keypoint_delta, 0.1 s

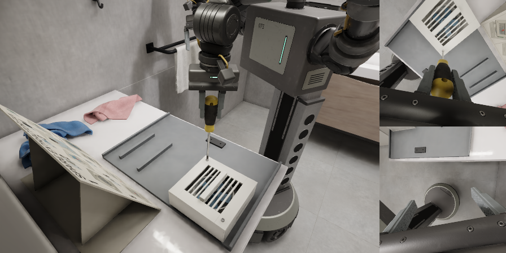R 47 254 919, 4 90 -43, -91 20 35, 110. L 53 295 466, 0 100 0, -100 0 4, 31. Base. Camera 527, 0 59 81, 100 0 0

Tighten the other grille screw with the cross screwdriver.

R500500500 L498499500516500478486500522
